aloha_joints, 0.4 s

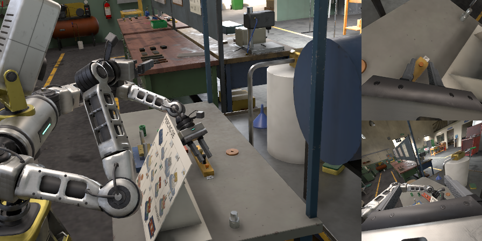R joints 71 11 -33 126 -122 69 30, 362 86 476, 38 92 -7, 92 -38 -4, 110. L joints 85 57 -105 82 -60 36 -45, 567 254 67, 41 -52 -74, -78 -62 0, 32. Torso joints 432. Base. Camera 464 -978 703, 2 93 -37, 99 -6 -9
[1.486, 0.999, -1.826, 1.436, -1.048, 0.633, -0.789, 0.29, 1.246, 0.190, -0.584, 2.191, -2.138, 1.202, 0.528, 1.00, 0.432, 0.000, 0.000, 0.000]

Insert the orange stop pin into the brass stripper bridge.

[1.461, 0.971, -1.824, 1.414, -1.049, 0.611, -0.793, 0.29, 1.246, 0.190, -0.584, 2.191, -2.138, 1.202, 0.528, 1.00, 0.432, 0.000, 0.000, 0.000]
